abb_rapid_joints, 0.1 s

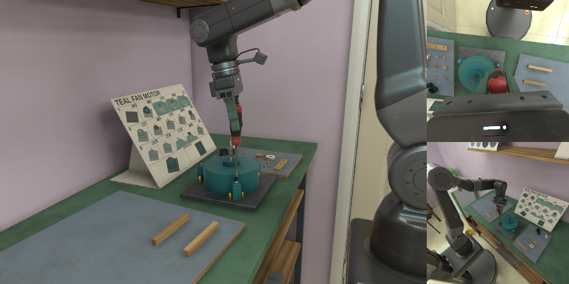R joints 3 21 88 -2 81 168, 449 -91 219, -18 -2 -98, -17 99 1, 33. Torso joints 454. Base. Camera 188 648 403, 39 -88 -28, -92 -40 -3
MoveAbsJ [2.9,21.2,88.0,-1.6,81.3,167.7], vmax, fine, tool0;
g_MoveTo 32.9;
Set_torso [454.1];
Set_base [0.0,0.0,0.0];

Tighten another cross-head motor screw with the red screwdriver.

MoveAbsJ [2.9,21.3,88.3,-1.5,80.9,167.9], vmax, fine, tool0;
g_MoveTo 23.0;
Set_base [-0.1,0.0,0.0];
